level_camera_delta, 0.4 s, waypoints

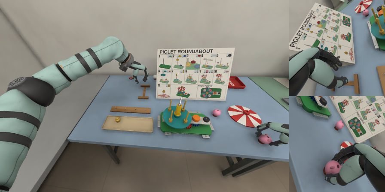R 480 442 200, 0 100 -1, -35 1 94, 28, tips 13 17 105, 20 58 105, 5 57 106. L -34 301 459, -1 100 0, -88 -1 -47, 26, tips 12 -20 105, 20 -59 106, 5 -59 106. Base. Head 11 26. Camera 469, -4 67 74, 100 5 0

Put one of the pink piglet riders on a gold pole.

R499491500501501501485t501509499i500495499m500495498 L500499500500500500501t500500500i500499500m500500500 B501500500
